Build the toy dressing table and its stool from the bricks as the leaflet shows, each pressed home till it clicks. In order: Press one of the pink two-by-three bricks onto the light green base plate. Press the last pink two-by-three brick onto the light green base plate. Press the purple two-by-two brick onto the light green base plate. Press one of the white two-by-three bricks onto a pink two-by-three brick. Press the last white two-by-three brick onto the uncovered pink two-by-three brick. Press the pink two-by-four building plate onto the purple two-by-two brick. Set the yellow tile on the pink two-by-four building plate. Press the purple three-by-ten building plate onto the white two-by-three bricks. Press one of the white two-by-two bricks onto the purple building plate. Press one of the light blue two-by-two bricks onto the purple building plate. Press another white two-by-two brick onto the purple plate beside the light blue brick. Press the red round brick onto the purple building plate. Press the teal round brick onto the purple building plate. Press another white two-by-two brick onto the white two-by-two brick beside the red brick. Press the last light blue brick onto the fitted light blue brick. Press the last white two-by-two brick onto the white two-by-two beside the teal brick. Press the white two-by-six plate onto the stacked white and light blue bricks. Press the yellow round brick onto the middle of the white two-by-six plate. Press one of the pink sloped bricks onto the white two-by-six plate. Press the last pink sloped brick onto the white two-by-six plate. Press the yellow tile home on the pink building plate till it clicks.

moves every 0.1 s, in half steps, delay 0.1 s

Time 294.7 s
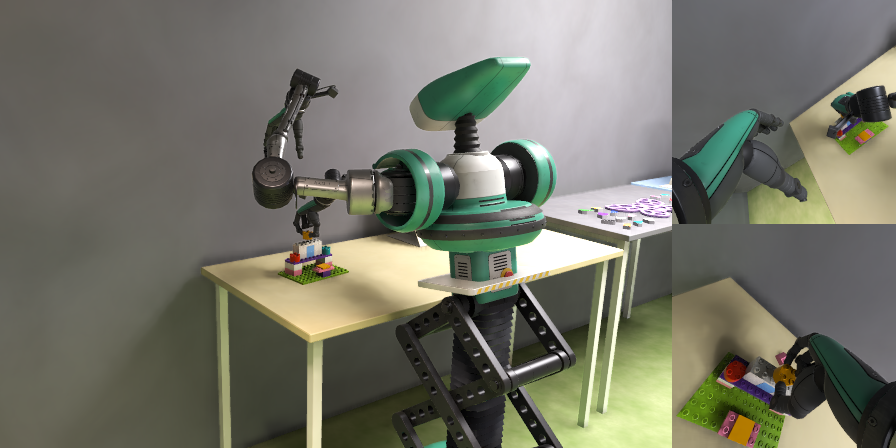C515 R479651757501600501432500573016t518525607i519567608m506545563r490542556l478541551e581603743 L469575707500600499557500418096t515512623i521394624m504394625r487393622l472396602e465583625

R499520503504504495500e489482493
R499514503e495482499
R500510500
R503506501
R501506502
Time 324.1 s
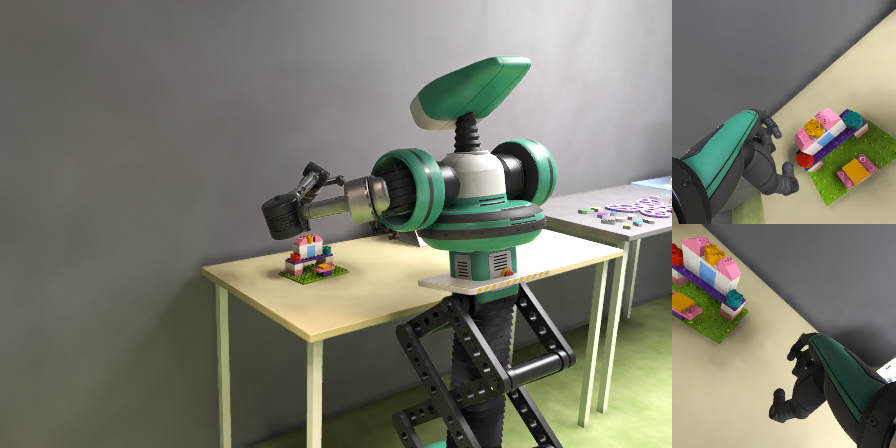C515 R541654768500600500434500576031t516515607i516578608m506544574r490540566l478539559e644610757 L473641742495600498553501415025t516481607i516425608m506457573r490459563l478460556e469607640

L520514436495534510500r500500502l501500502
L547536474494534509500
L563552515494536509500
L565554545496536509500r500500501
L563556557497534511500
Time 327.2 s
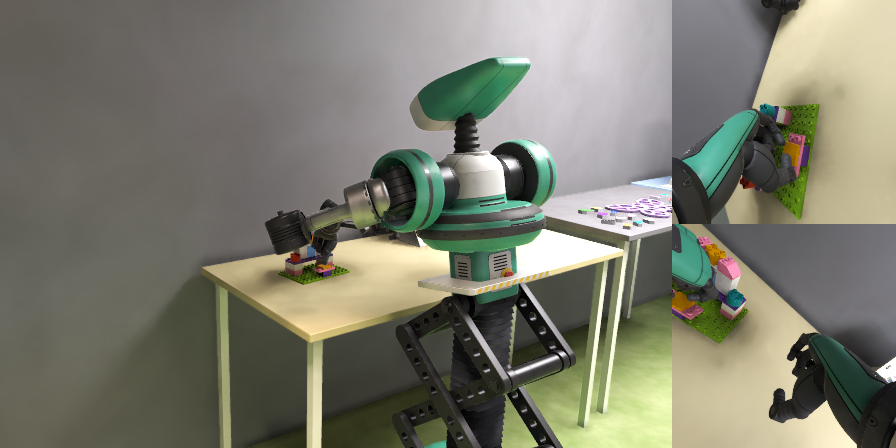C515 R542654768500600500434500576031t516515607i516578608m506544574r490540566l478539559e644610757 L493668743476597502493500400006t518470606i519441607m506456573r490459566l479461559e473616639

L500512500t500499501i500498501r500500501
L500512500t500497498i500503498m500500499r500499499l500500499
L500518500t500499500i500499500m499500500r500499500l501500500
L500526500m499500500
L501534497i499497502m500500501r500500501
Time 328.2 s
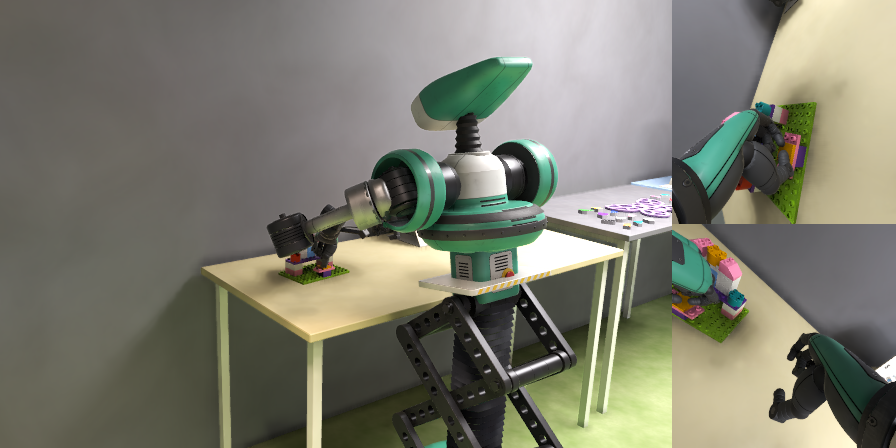C515 R542654768500600500434499575031t516515607i516578608m506544574r490540566l478539559e644610757 L493671744475597504493502400000t517464604i519443605m506457574r490460566l479461560e474618639

L501496497m500500497e494484501
L501486497m500500497r500500497l500500497
L501482497t500503502i499497503m500500502r500500502l500500502
L502484499i499497502m500500502r500500502l500500502
hold
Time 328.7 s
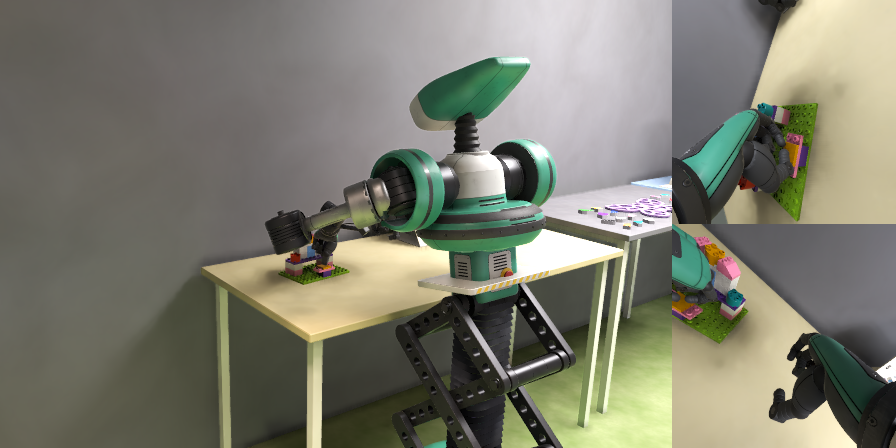C515 R542654768500600500434500576031t516515607i516578608m506544574r490540566l478539559e644610757 L494668744475597502493500400000t518463605i519442607m506457571r490460563l479461557e473616640

Lm500500502r500500501l500500501
hold
L500502500
hold
L501498497t500505500i500495499
L501494495t499511500i499490499
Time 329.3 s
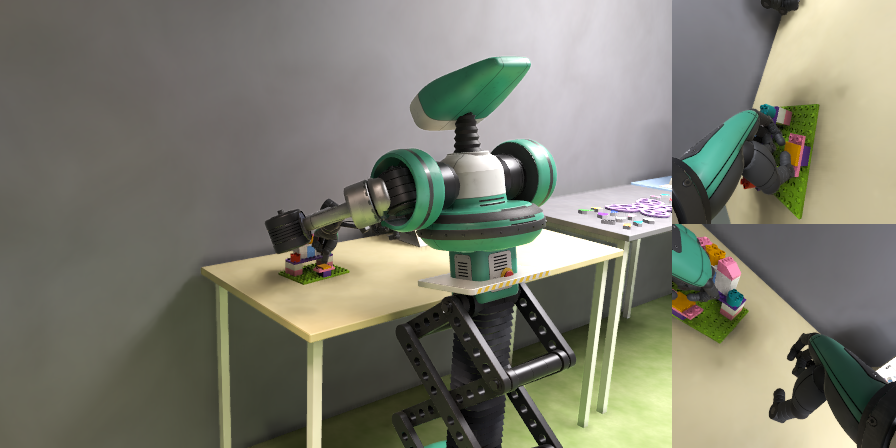C515 R542654768500600500434500576031t516515607i516578608m506544574r490540566l478539559e644610757 L494667743475597502493500400002t518466607i518440608m506457574r490460566l479461559e473616640

L502484485t499514500i498485499
L503476475t498516504i497484505
L502466461t497513508i498488508
L498458447t497509507
L490450434i500496504
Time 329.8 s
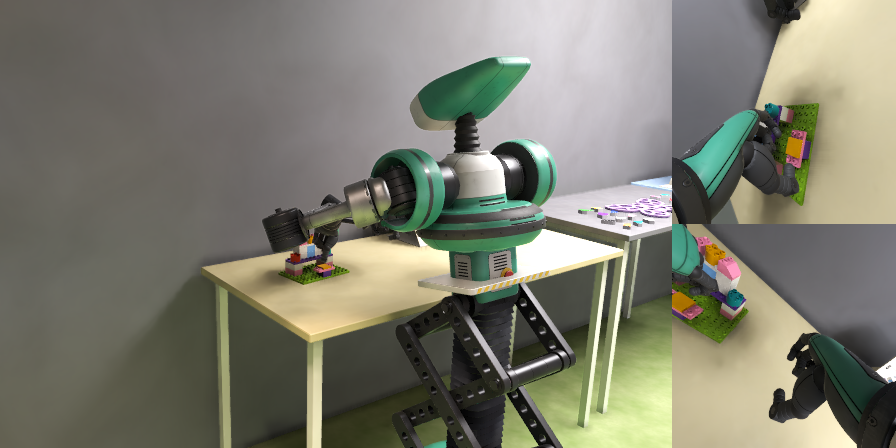C515 R542654768500600500434500575031t516515607i516578608m506544574r490540566l478539559e644610757 L494662739475597502493500400032t516485611i515420613m506457575r490460566l479461559e471614635

L483448426t500503502
L477450425
L475456429t501501501
L473466441
L478478457
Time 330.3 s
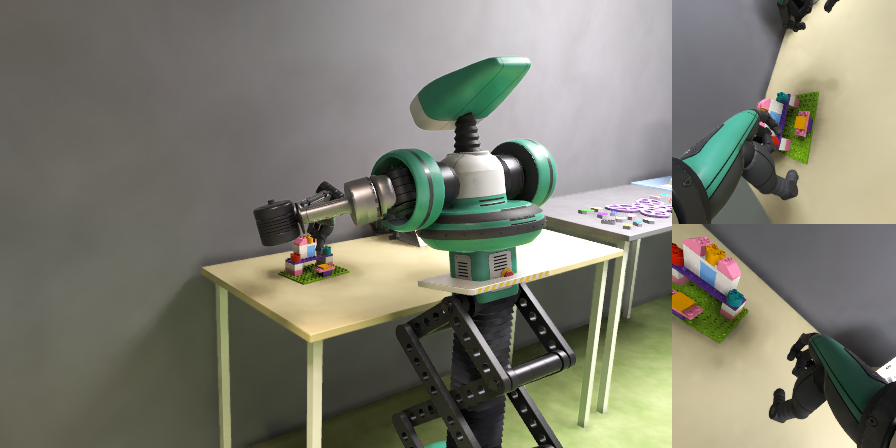C515 R542654768500600500434500575031t516515607i516578608m506544574r490540566l478539559e644610757 L490649721474597502493501400039t515491616i515416616m506457575r490460566l479461559e468604617

L484488474
hold
hold
hold
hold
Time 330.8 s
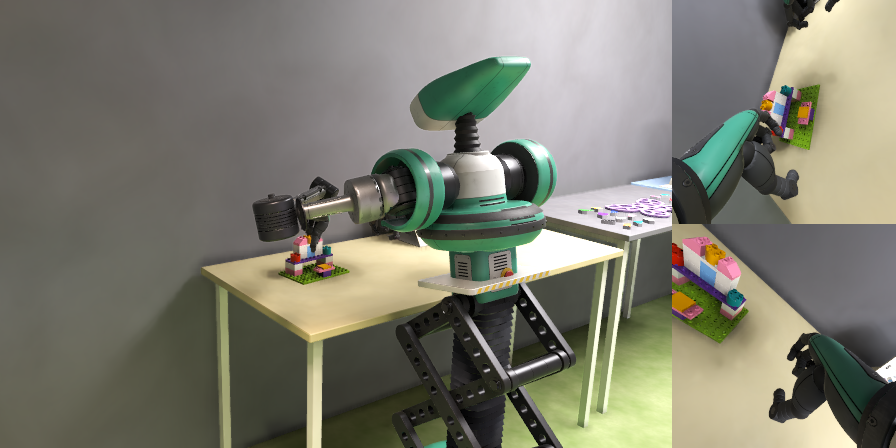C515 R542654768500600500434500576031t516515607i516578608m506544574r490540566l478539559e644610757 L487645715475597502493500400039t515491616i515416617m506457575r490460566l479461559e468600610

hold
hold
hold
hold
hold
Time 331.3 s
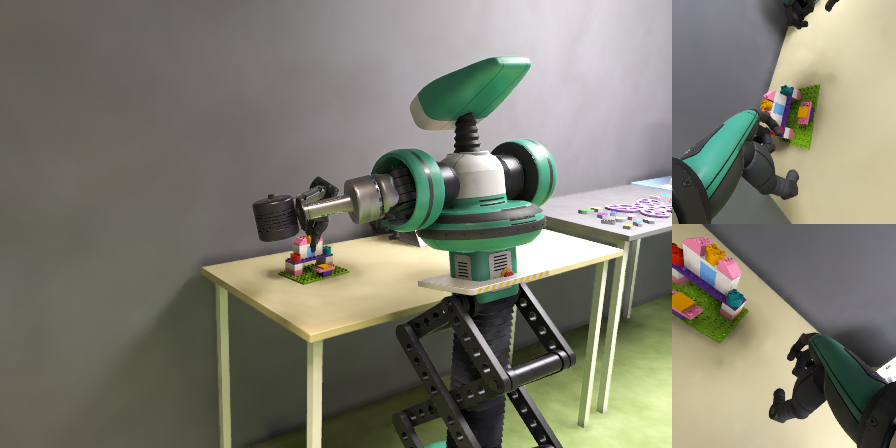C515 R542654768500600500434500576031t516515607i516578608m506544574r490540566l478539559e644610757 L487645715475597502493500400039t515491616i515416617m506457575r490460566l479461559e468600610

hold
hold
hold
hold
hold
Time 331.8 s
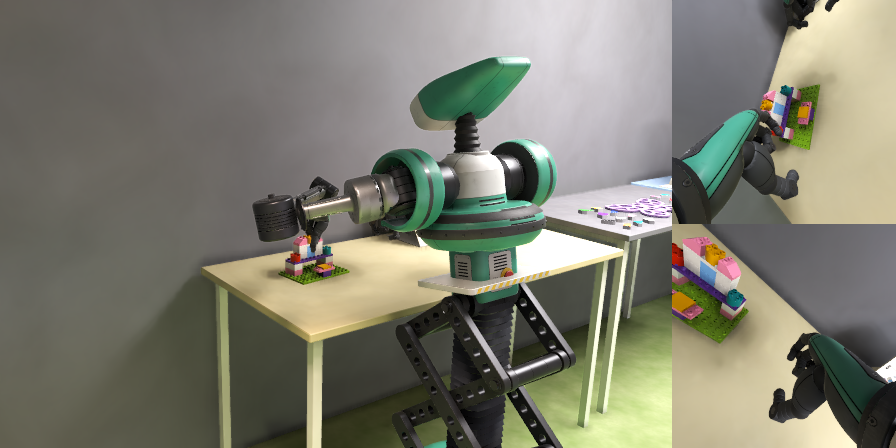C515 R542654768500600500434500576031t516515607i516578608m506544574r490540566l478539559e644610757 L487645715475597502493500400039t515491616i515416617m506457575r490460566l479461559e468600610

done
